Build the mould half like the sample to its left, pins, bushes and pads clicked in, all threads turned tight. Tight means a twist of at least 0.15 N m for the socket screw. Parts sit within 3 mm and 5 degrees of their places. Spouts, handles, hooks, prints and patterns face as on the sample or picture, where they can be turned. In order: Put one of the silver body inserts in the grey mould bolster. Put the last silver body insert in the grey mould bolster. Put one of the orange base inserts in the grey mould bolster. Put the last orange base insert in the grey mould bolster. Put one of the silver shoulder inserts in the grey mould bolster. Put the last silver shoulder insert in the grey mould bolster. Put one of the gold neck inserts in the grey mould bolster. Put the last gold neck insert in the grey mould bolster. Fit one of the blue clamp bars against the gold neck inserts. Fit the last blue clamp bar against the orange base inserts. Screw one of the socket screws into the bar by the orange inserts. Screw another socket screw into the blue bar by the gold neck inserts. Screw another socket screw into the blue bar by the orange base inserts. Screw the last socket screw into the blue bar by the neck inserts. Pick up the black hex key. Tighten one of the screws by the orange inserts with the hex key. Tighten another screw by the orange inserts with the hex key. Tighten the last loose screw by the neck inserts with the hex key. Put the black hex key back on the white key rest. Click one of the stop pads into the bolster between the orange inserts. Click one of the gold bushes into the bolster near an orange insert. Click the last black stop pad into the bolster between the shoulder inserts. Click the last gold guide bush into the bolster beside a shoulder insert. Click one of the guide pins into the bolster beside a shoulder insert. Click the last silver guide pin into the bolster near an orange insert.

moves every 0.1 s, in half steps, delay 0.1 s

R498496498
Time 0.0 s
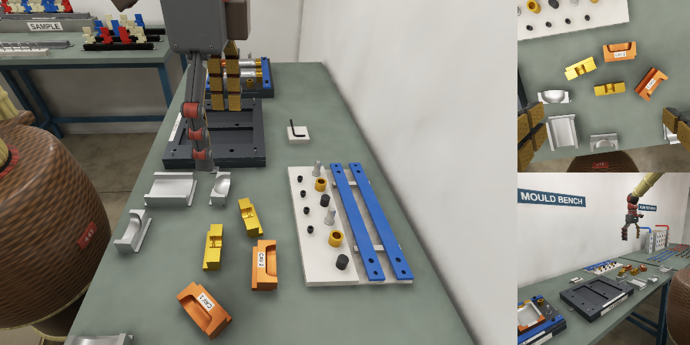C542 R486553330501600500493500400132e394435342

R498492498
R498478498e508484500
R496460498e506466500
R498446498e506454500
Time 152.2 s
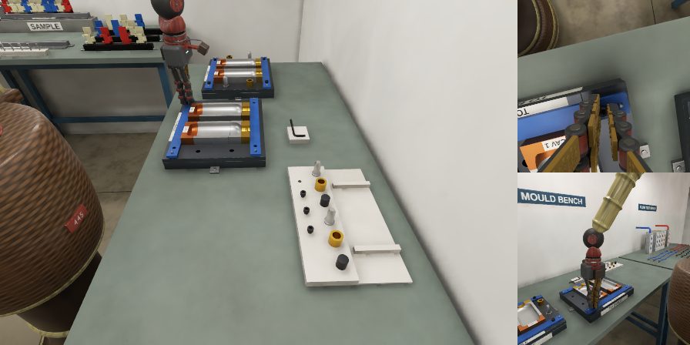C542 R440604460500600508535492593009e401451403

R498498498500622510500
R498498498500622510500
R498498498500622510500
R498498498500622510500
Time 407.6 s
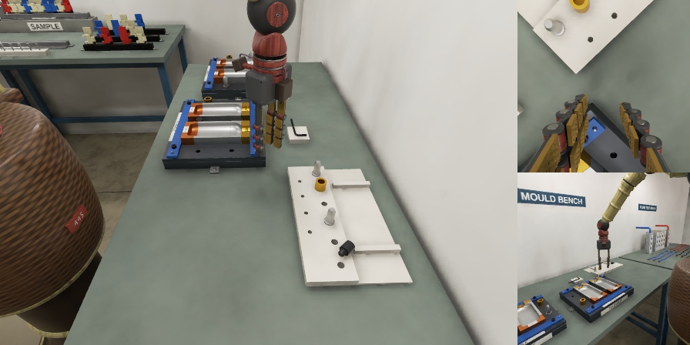C542 R508595378499600501426500433041e436452360

R572498382498598498500
R572498382498598498500
R572496384498598500500
R574496384498598500500
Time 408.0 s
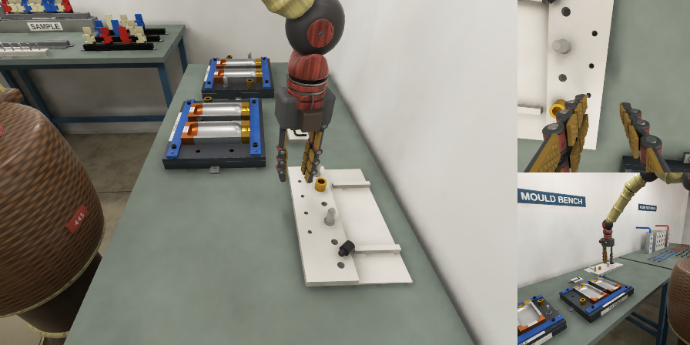C542 R523595354499600501400499497041e443459348

R572498384496596500500
R564502394496586498500
R554506412498574498500
R536512438498552498500
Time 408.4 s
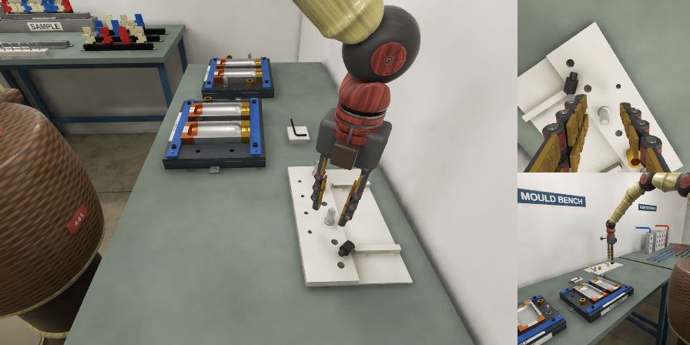C542 R535595334499600501415499553041e449465339

R522514462498532498500
R508508484498514498500
R502500496
hold
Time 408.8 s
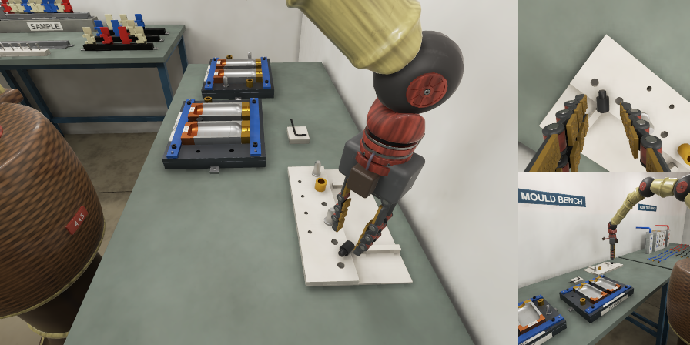C542 R541598324499600501433499574041e453471335

R496498502500500500500
hold
hold
hold
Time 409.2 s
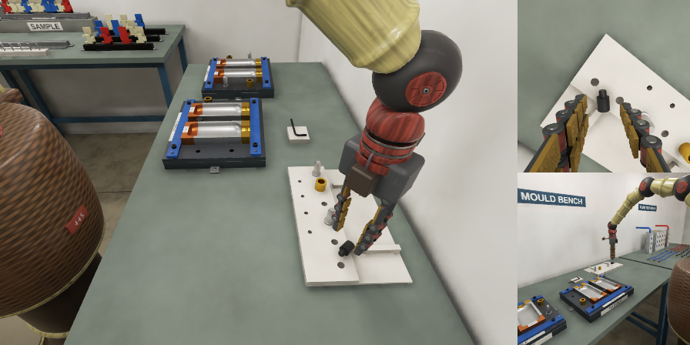C542 R541598324499600501433499574041e453472335

hold
R500496500496500502487
R502496502492500506500
R508496508488500514500
R512496510484500518500
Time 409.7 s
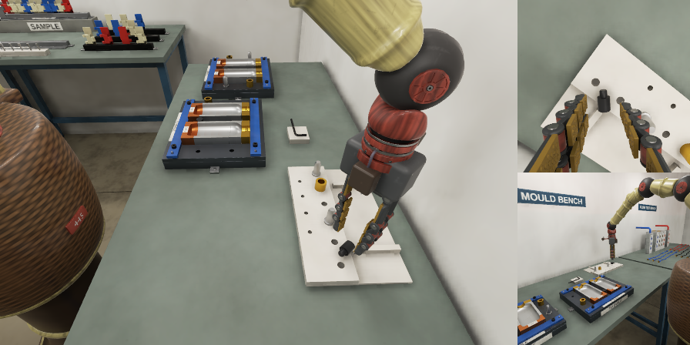C542 R541598325496600497433500574041e455474337

R510498510484498518500
R506502508486498514500
R502506504
R498516500496500502500
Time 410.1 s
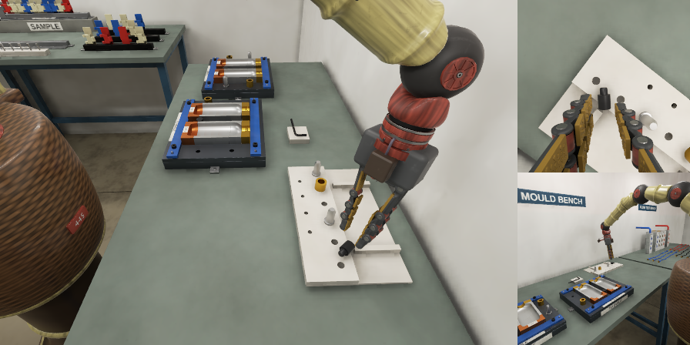C542 R544599327485598487432499574028e460483341

R496526498
R496534498
R498536500500500500500
R498534500
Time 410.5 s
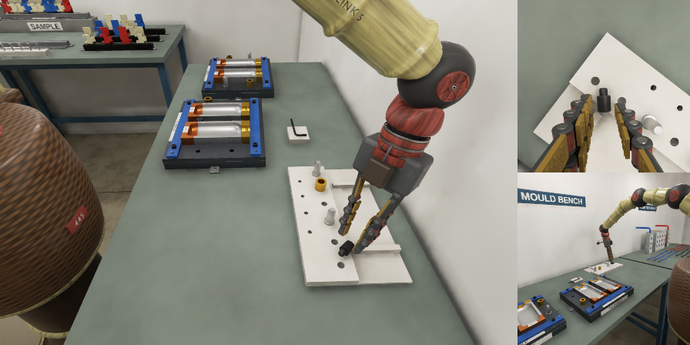C542 R544604327485598486432500574028e461486341

R498522500
R496512498
hold
hold
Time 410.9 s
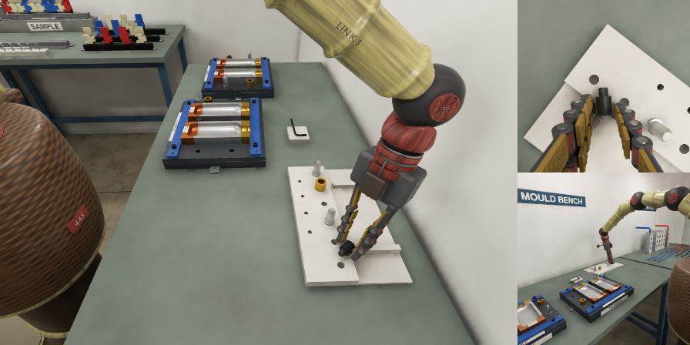C542 R544610327484598486432500574028e463490341

hold
R498500498500500500473
hold
hold
hold
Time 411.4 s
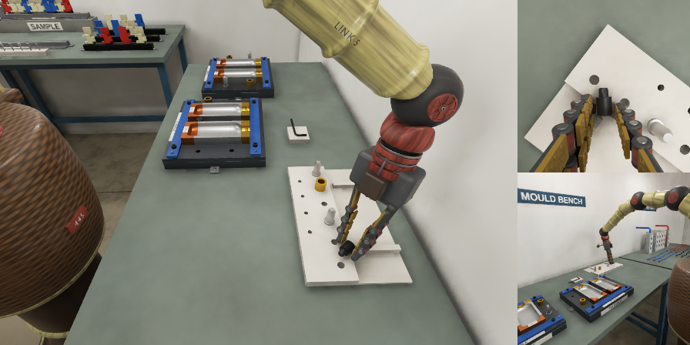C542 R544610327485598486432500574027e463490341

hold
hold
hold
hold
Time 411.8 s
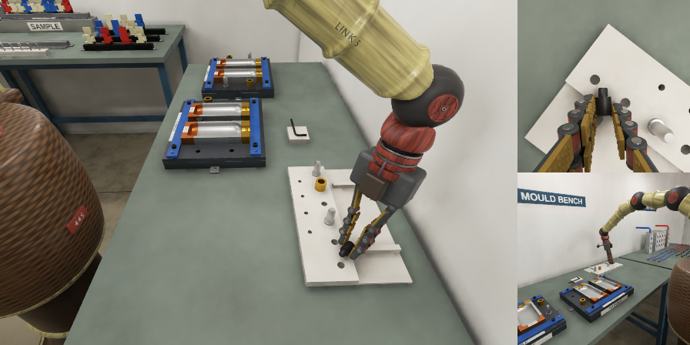C542 R544610327485598486432500574019e463490341

hold
hold
R496488500
R496476500
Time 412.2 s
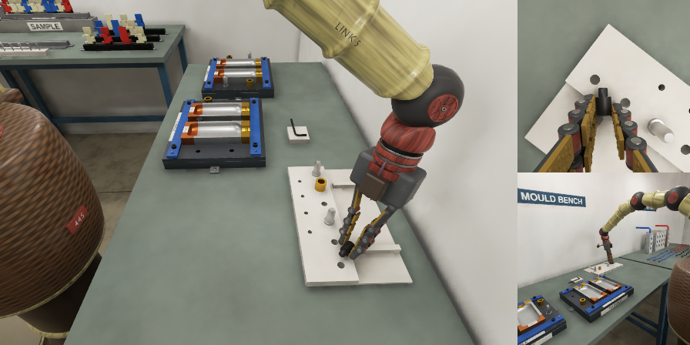C542 R544610327485598486432500574019e463490341

R496454498
R496436498
R498424498
R496424498
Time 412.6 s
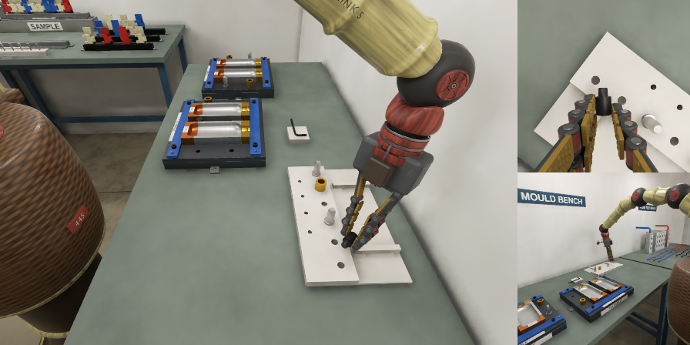C542 R544601327485598486432500574019e461485341

R488434504502496500500
R472448514504490500500
R446468532506480500500
R420482550508472500500
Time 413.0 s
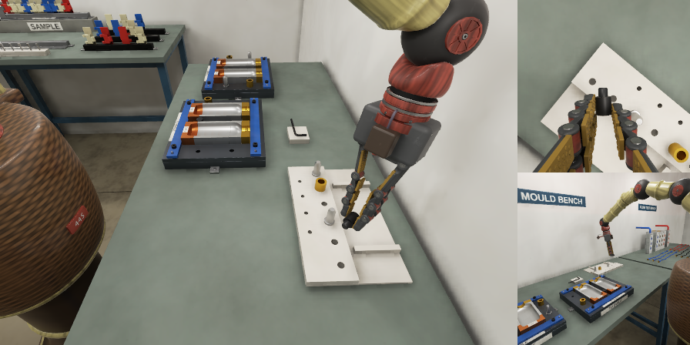C542 R539589330486598487427499569019e454471343

R398492564510464500500
R386492572512458500500
R380494574512456500500
R382496574512454500500
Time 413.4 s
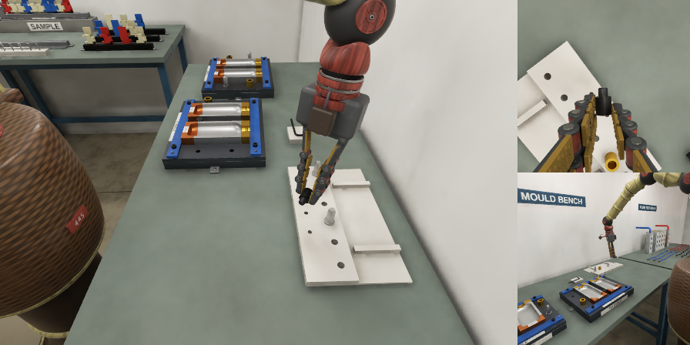C542 R517588345491599491411496545019e440454349

R382498574512454498500
R382496576512454498500
R380496576512456498500
R382496574510456498500
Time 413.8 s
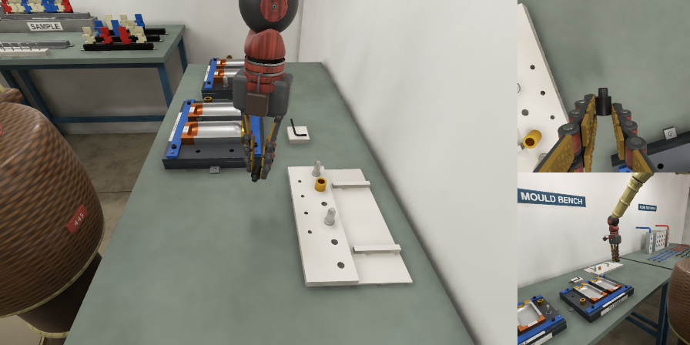C542 R493588361496600495401497514019e425442355

R392496566510460496500
R408496558508464496500
R434496540506474498500
R460496526504484500500
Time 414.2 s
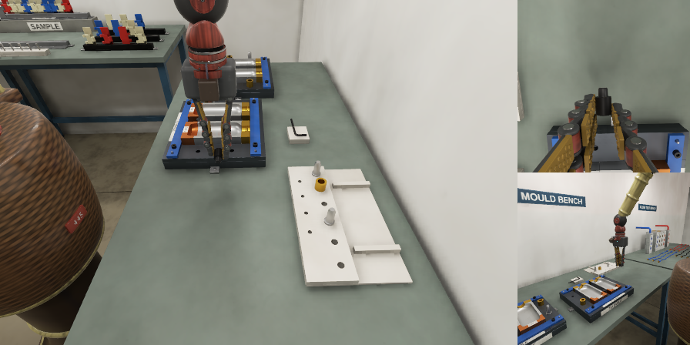C542 R474588373500600499401500489019e412436359

R484498510
R496498502
hold
R498494498500498500500
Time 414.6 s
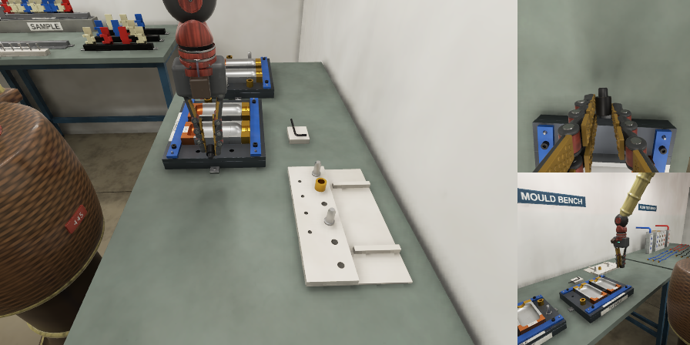C542 R473588375499600500401499486019e411435359

hold
hold
R498498500504500500500
R498498500510502500500
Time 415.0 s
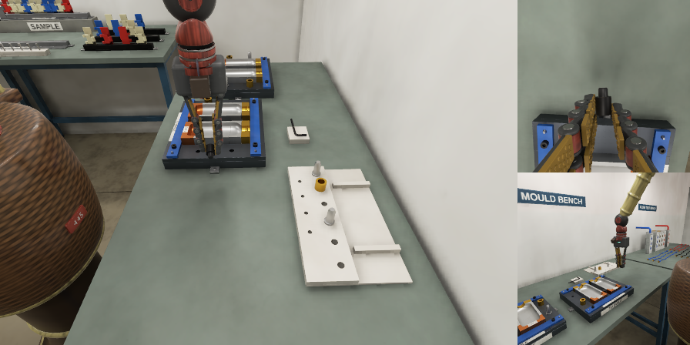C542 R473588375499600500401499485019e411435359

R498498500520500502500
R496496500528500504500
R496494500538500506500
R498494500544502508500
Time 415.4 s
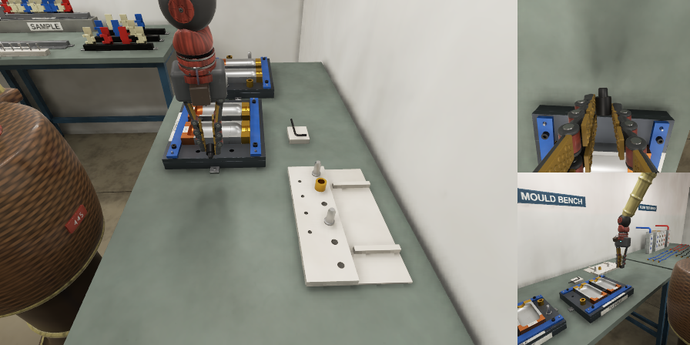C542 R472588376497599515401500485019e412435356

R500494502546500508500
R500496502546500506500
R498496502546500506500
R496494502548502506500
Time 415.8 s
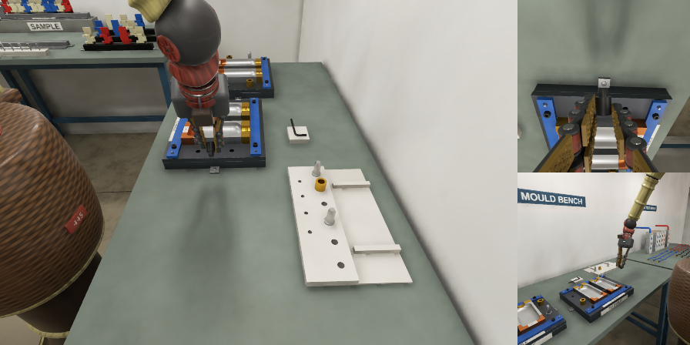C542 R473588376493589545401499485019e416440347

R498492502548502506500
R498494500546500506500
R498494500546500508500
R496496502546500508500
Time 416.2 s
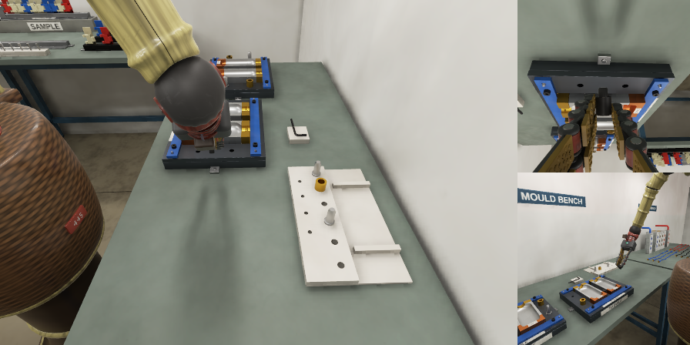C542 R473587377489567574401500485019e426451335

R496496502546502508500
R496500504546502506500
R494510518544500506500
R490522536542500506500
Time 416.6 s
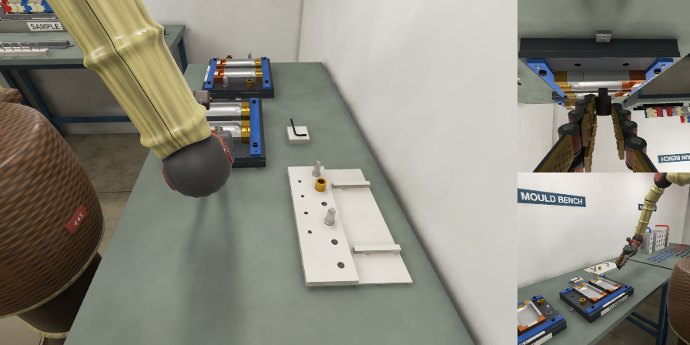C542 R472588378486540591401500485019e437466327

R488534552534500506500
R488540558526502504500
R490540544514500502500
R490538522506500502500
